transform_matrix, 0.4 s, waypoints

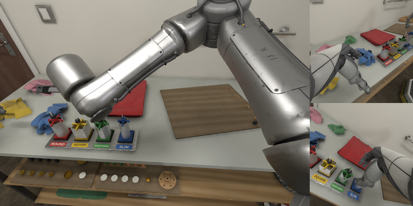R 557 71 183, 5 4 -100, 95 -30 4, 47, tips 13 19 134, 25 83 136, 7 82 136, -11 43 71. L 640 491 146, -26 -43 -87, -85 53 0, 104, tips 9 10 133, 25 -112 135, 7 -113 135, -11 -113 131. Base. Head -15 40. Camera 138 -18 536, 74 -20 -64, -26 -97 0
right matrix: 0.296 0.954 0.051 0.557 0.953 -0.299 0.045 0.071 0.058 0.036 -0.998 0.183; gripper: 0.047; thumb: 0.013 0.019 0.134; index: 0.025 0.083 0.136; middle: 0.007 0.082 0.136; ring: -0.011 0.043 0.071
left matrix: -0.462 -0.847 -0.263 0.640 -0.732 0.532 -0.427 0.491 0.501 -0.004 -0.865 0.146; gripper: 0.104; thumb: 0.009 0.010 0.133; index: 0.025 -0.112 0.135; middle: 0.007 -0.113 0.135; ring: -0.011 -0.113 0.131
base: 0.000 0.000 0.000
head: -0.260 0.695

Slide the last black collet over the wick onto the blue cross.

right matrix: 0.303 0.951 0.052 0.563 0.951 -0.306 0.045 -0.075 0.059 0.035 -0.998 0.172; thumb: 0.014 0.019 0.134
left matrix: -0.462 -0.847 -0.263 0.640 -0.733 0.532 -0.425 0.490 0.500 -0.004 -0.866 0.146
